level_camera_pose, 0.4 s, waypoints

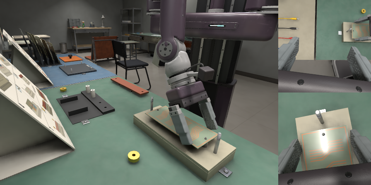R 157 257 354, 32 83 -45, -81 0 -58, 94. L 392 -27 262, -51 82 -28, -47 0 88, 94. Base. Camera 324, 1 39 92, 100 -2 0
R539564339532583455419500442094 L598493315449582472453500588094 B500500500

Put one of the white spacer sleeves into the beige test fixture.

R537551341531583454417500444094
